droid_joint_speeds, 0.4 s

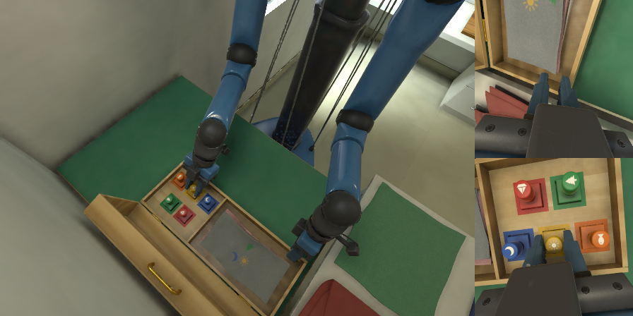R joints -24 17 82 -10 -76 23, 601 -26 56, 44 1 -90, 3 -100 1, 28. L joints 15 12 98 5 -89 -104, 569 323 93, 37 0 -93, -93 1 -37, 18. Torso joints 674. Base. Camera 757 223 804, -39 -25 -89, -63 78 6

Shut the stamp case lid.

[0.00, 0.00, 0.02, 0.00, -0.02, 0.00, 0.61, -0.02, 0.03, 0.01, -0.01, -0.03, 0.02, 0.81, 0.000, 0.000, 0.000, 0.000]
